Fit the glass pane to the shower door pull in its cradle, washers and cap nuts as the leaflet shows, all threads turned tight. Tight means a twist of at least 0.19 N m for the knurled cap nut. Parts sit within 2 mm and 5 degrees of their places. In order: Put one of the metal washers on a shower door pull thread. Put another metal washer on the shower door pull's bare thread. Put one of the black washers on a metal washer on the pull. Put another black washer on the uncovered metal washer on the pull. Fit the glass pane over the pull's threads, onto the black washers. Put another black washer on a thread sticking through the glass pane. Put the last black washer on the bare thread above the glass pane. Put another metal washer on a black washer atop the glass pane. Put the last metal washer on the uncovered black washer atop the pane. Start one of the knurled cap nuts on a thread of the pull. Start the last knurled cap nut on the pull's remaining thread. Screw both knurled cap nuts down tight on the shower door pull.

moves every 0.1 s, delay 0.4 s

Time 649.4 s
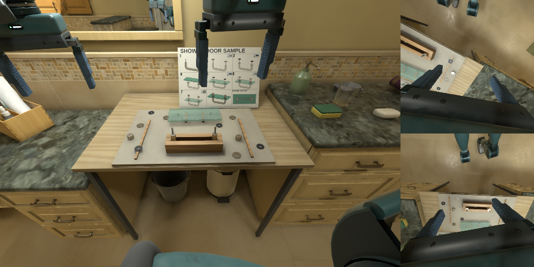C540 R514532324500600501404500472110e584491297 L425540331500600501404500471110e397498262 E483540

hold
B504500497
B514499490
B527499481
B540498473
B550497466
B557496461
B560496458
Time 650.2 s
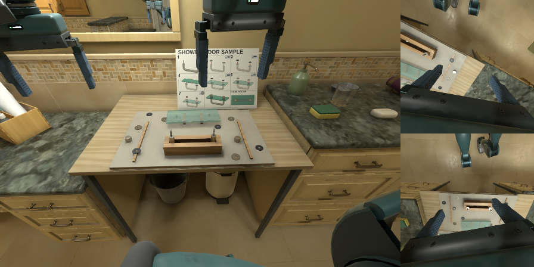C540 R514532324500600501404500472110e583491297 L425540331500600501404500471110e397498260 E483540

B561496457
B558496459
B552496464
B542497471
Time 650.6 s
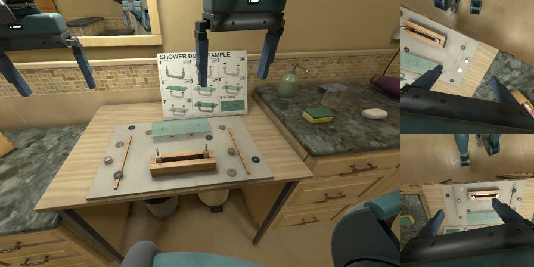C540 R514532324500600501404500472110e583491295 L425540331500600501404500471110e398498257 E483540

B530498479
B517499488
hold
hold
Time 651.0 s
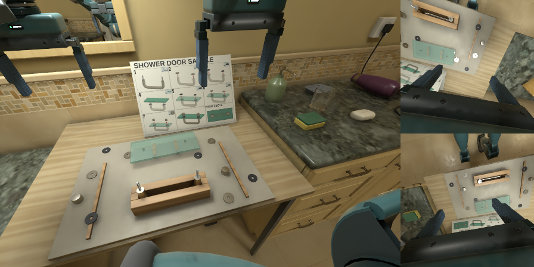C540 R514532323500600500404500472110e584491295 L425540331500600500404500471110e398498258 E483540

hold
hold
hold
hold
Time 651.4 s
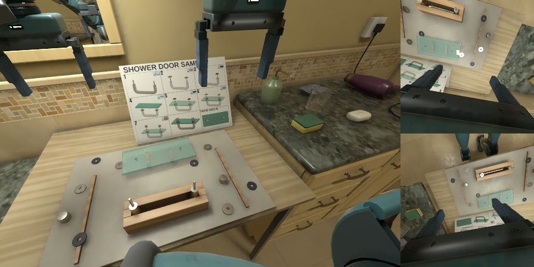C540 R514532324500600500404500472110e584491297 L425540331500600500404500471110e398498262 E483540

hold
E505502
E525512
E550523
E566531
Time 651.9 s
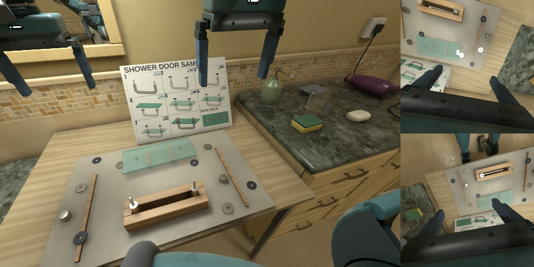C540 R514532324500600501404500472110e584491297 L425540331500600501404500471110e397498262 E483540

E560528
hold
hold
hold
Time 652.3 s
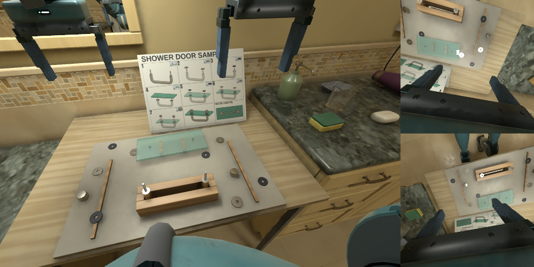C543 R526531321500600501401500484110e592490286 L439539340500600501401500484110e403497275 E490543

hold
hold
hold
hold
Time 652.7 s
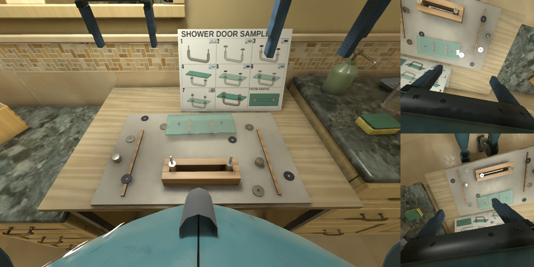C548 R542529316500600501400500501110e600488271 L458537349500600501400500500110e412495291 E500548

R499513496500500500460 L497510499500495500460
R499528491500500500460 L493522497500490500460
R499541488500500500460e511511500 L490532496500485500460
R498549485500500500460e511512501 L488537496500482500460
R498552484500500500460e510513503 L487540495500481500460
R498552484500500500462e508513505 L487541495500481500463
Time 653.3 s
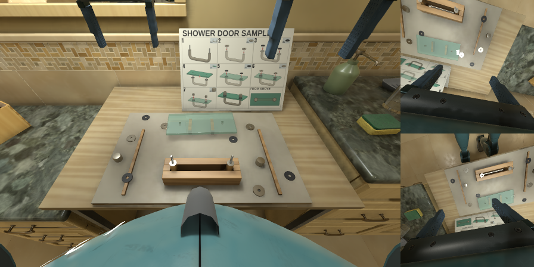C548 R542533315500600501400500501102e602490270 L458540349500600501400500496101e410497291 E500548

R498552484e505513507 L488540495500481500500
R498552484e503513510 L488540495499481500500
R498552484e500512512 L488539495499481500500
R498551484e497512514 L487539496500481500500
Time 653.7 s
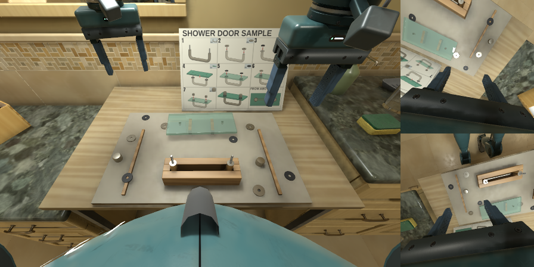C548 R541551309500600501400500501070e606494271 L453554348500600501404500473070e404500290 E500548

R498552484499500500500e498520519 L487540495500481500500e487519500
R498549485e498527522 L488539495500482500500e487521501
R498542487e499526519 L488540496500482500500e488521501
R499531490e501525514 L488538496500482500500e488523501
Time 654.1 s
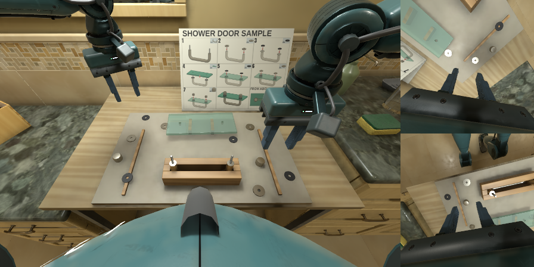C548 R540575302500600501400500501041e607499275 L448572345500600500416500446042e399505290 E500548

R499517495e502518508 L490532496500484500500e491520500
R500506499 L492524497501488500500
R500501501 L496514499501494500500
R500500500 L499505500500498500500
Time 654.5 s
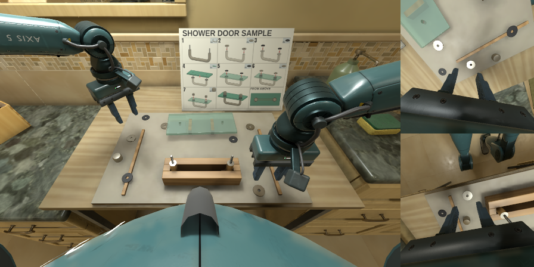C548 R539596296500600500400500501041e606509284 L442590343500600500434500424042e394514290 E500548

L500501500
hold
hold
hold
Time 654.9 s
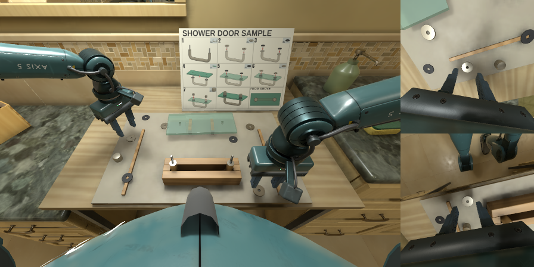C548 R539601294500600500400500501041e606514286 L439601342500600501449501414042e391520290 E500548

hold
R500509501
R499518501
R500521500e498516508
R500519500e502521506
R500513500
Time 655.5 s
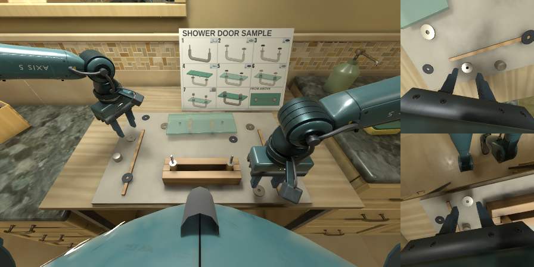C548 R539601294500600500400500501041e606514286 L439601342500600500450500414042e391520290 E500548

R500507500
hold
hold
hold
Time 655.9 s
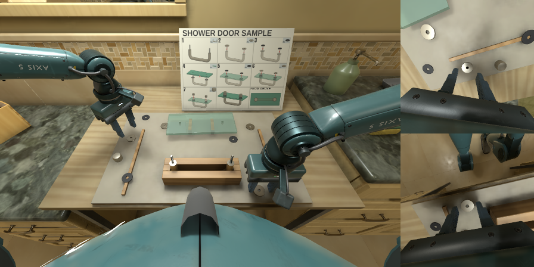C548 R539609295500600500400500501041e606521289 L439601342500600500450500414042e391520290 E500548

R500500500500500500484
hold
hold
hold
hold
